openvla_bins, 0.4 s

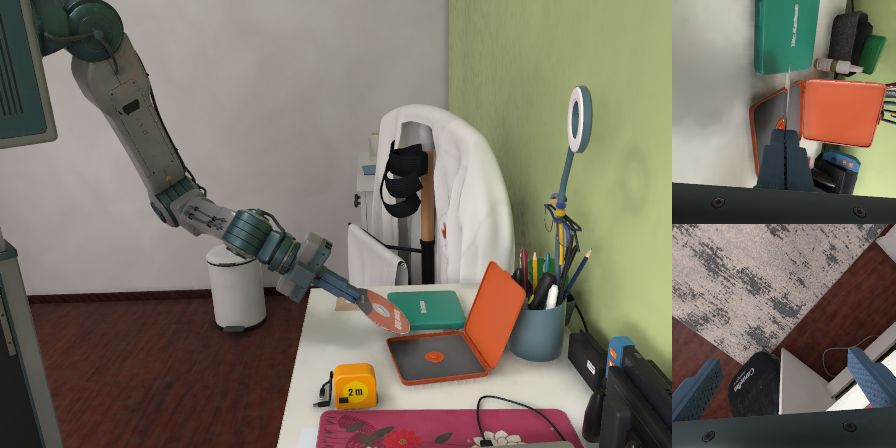R -331 259 315, 6 95 31, 74 -25 63, 110. L 28 122 978, 86 50 11, 51 -81 -30, 0. Camera 515, -6 -95 -31

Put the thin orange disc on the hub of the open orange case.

128 128 128 128 128 128 255 177 143 99 129 131 129 0
